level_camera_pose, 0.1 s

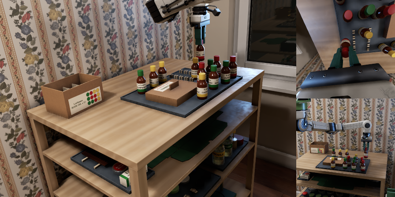R 222 252 1259, 0 100 0, -61 0 -79, 23. Base. Camera 412, -3 38 92, 100 8 0
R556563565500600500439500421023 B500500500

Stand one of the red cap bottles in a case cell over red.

R554550564500600500439500421000
